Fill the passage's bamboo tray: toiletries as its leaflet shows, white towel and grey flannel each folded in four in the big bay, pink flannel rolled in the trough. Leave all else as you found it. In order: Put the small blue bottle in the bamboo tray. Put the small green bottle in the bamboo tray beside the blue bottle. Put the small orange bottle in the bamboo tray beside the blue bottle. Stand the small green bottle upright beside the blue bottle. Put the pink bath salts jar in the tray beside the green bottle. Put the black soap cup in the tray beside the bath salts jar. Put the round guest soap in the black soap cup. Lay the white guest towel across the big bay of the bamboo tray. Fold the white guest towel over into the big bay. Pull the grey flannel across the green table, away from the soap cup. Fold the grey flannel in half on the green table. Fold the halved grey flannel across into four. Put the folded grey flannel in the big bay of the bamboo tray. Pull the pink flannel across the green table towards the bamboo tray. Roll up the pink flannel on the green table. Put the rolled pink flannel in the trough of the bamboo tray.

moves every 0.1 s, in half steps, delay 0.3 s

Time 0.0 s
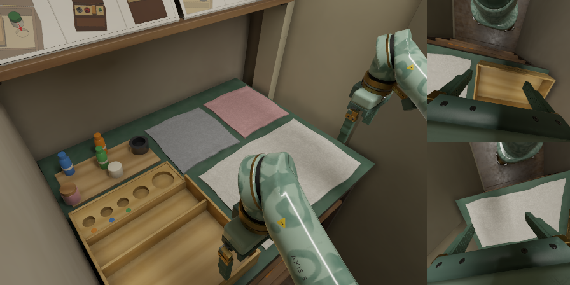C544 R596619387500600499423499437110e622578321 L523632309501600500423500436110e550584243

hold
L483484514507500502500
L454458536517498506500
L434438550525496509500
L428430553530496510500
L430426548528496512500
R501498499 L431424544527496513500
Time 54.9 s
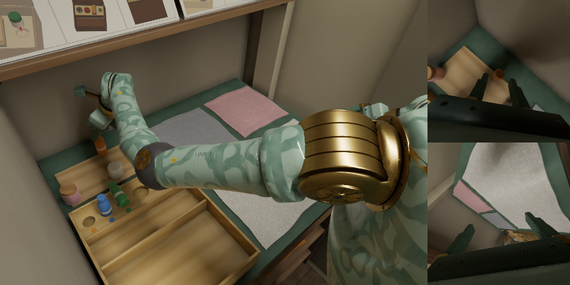C544 R596635400441570540505553416110e666637331 L418650411453587517534500594045e479603339

hold
L501498499
L500504500500500500503
L491530503
L481556507501500501500
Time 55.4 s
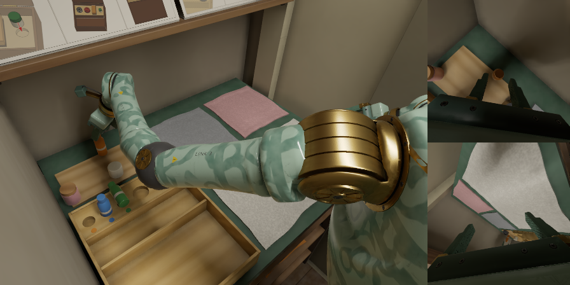C544 R596635400441570541505553416110e666637331 L418650412453587517534500594045e479603339

L477558511
L480546508
L487524504
L494508500
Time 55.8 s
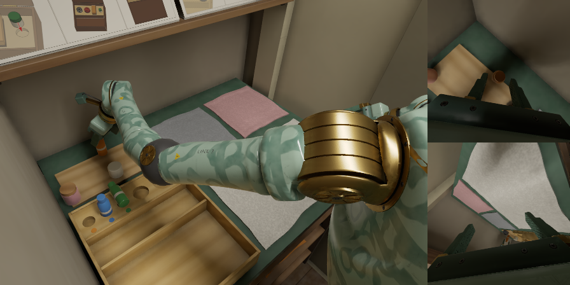C544 R596635400441570541505553416110e666637331 L416658413453587517534500594048e481604342

hold
hold
hold
hold
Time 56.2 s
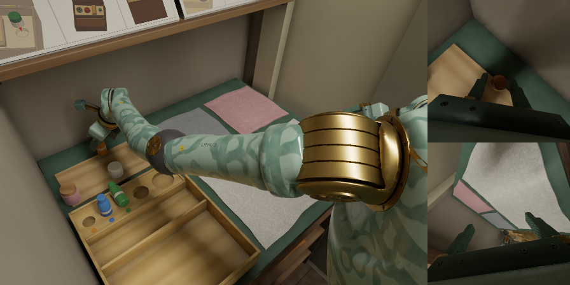C544 R596635400441570541505553416110e666637331 L414663413453587517534500594048e483603348

hold
L500498497
hold
L499498499
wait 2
L501498499500500500472
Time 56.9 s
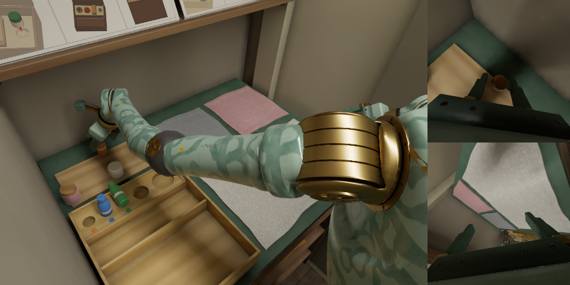C544 R596635400441570541505553416110e666637331 L414663413453586517534500594048e483603347

hold
hold
hold
L500484492500496500500
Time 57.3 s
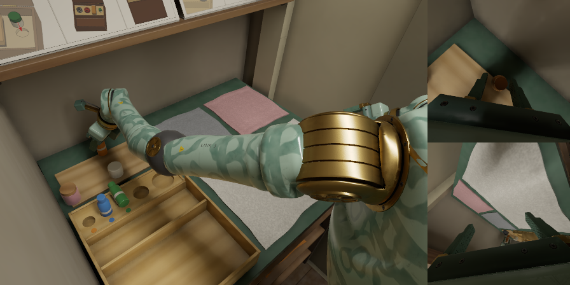C544 R596635400441570541505553416110e666637331 L414663413453587517534500594033e483603347

L502454476500490500500
L502446448500480500500
L506464414500466500500e479518423
L506484391499456499500e487526421
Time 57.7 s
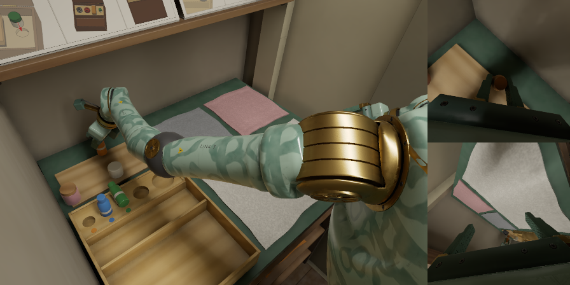C544 R596635400441570540505553416110e666637331 L414661412453587516532500595029e482603346

L509494383497450500500
L509494383497446500500
L512494380497440500500
L513494379497438500500
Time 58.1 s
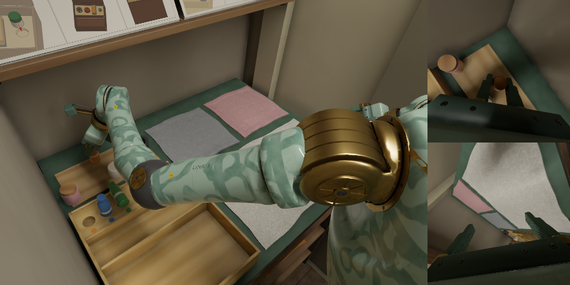C544 R596635400441570540505553416110e666637331 L415654394450586505507499600029e478606330

L515498380497436500500
L516502384497438500500e533542477
L517510391497444500500e536542482
L513512418497458500500
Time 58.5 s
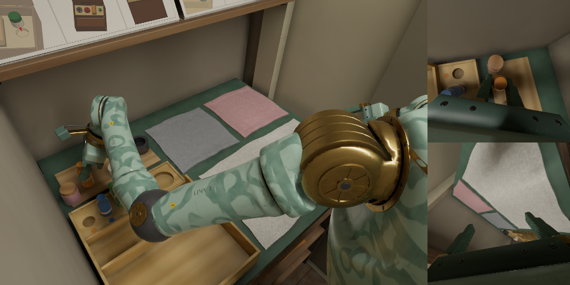C544 R596635400441570540505553416110e666637331 L417652369452586483466499594029e480613318

L506508458497478500500
hold
hold
hold
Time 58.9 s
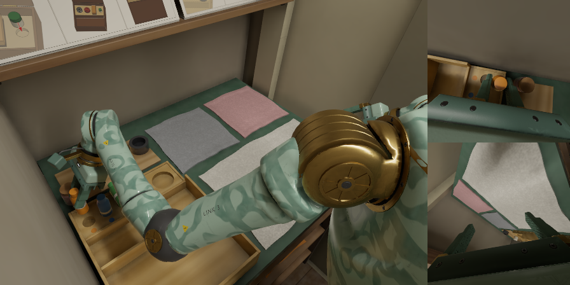C544 R596635400441570541505553416110e666637331 L420654350461586468436500577029e486620313

L517502489487500515500
L531506481477500528500
L531512481477500528500
L521514488484500518500
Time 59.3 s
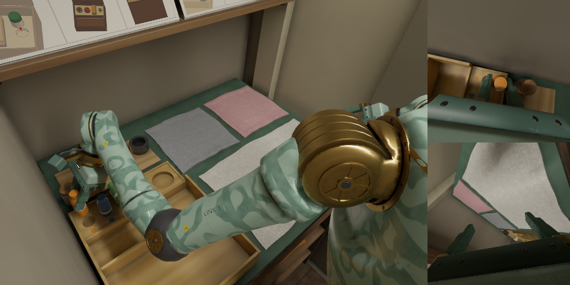C544 R596635400441570541505553416110e666637331 L420654349460585466435500576029e486621313

L510510493491500508500
hold
hold
hold
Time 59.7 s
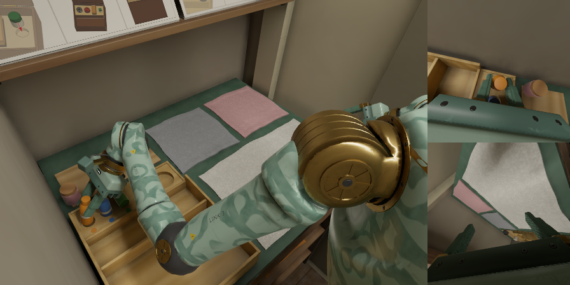C544 R596635400441570541505553416110e666637331 L426657346447571455435500576029e491625309

L500502500
L500506500
L503506500
L506504503
L506502503504500499500
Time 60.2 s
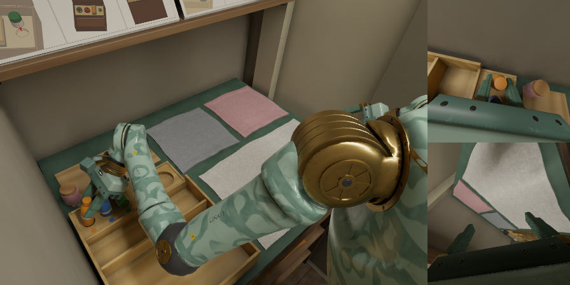C544 R596635400441570541505553416110e666637331 L426657346447571454435500576029e491625309

L501504501507500493500
L497504497510500487500
L496504496512500486500
L496504496512500486500
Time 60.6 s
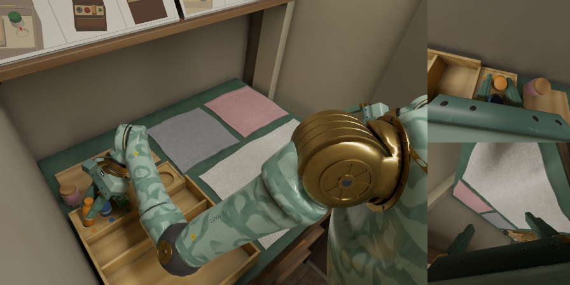C544 R596635400441570540505553416110e666637331 L427658347447572455435500576029e492626309

L496504496512500486500
L496506496512500486500
L496506496510500490500
L497506497507500493500
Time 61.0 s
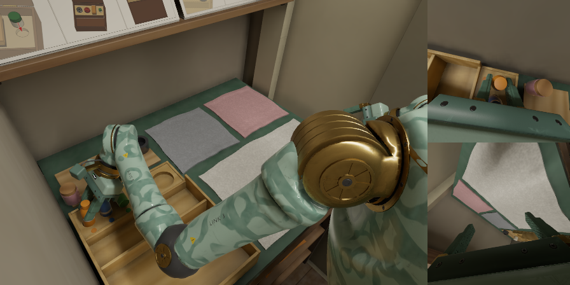C544 R596635400441570541505553416110e666637331 L426659346455580461435500576028e491625308

L499506499
L499506499
L500506500
hold
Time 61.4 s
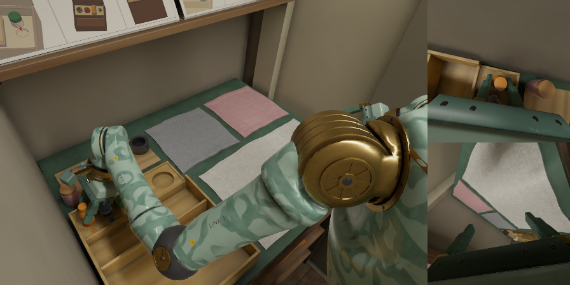C544 R596635400441570541505553416110e666637331 L425661345461586467435500576029e490624307

L501506499
hold
hold
L500500500
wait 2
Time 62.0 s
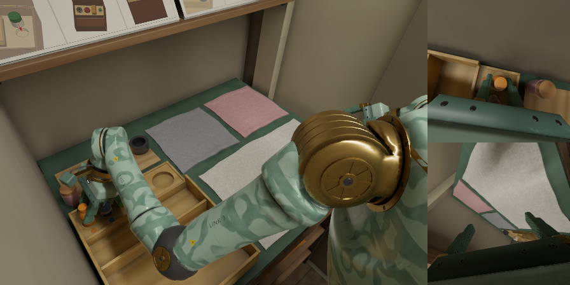C544 R596635400441570541505553416110e666637331 L425661345460586467435499576029e490624307

hold
hold
L500500500500500500516
hold
hold
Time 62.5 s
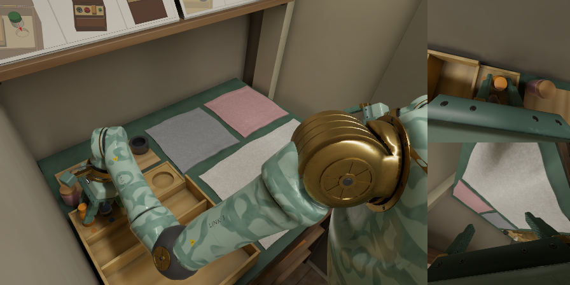C544 R596635400441570541505553416110e666637331 L425661345461586467435500576029e490624307

hold
L504480501
L513448510
L521426519499502504500
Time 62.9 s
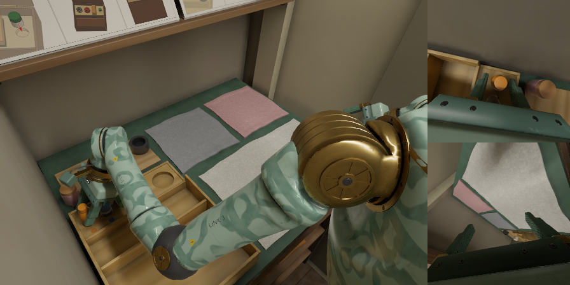C544 R596635400441570541505553416110e666637331 L425661345461586467435500576045e490624307

L524424524496504510500
L529438536493514515500
L534458553490530521500
L538484566494546517500
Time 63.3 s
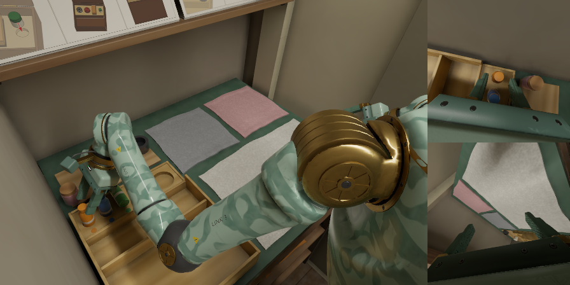C544 R596635400441570541505553416110e666637331 L428650348458585467436498577045e492626311

L536508569504554501500
L531522564510556487500
L527526557512556480500
L525526554512556478500
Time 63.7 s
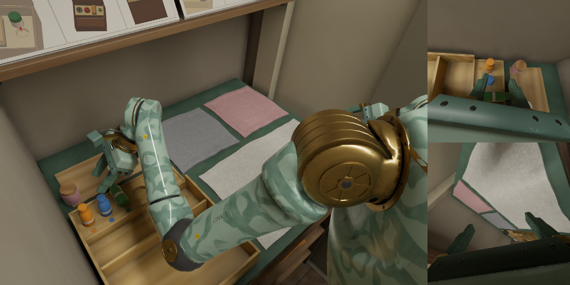C544 R596635400441570540505553416110e666637331 L434643358443578473453496588045e493627312

L522526548512558475500
L518526541509558475500
L515524536505556476500
L512522530502556476500
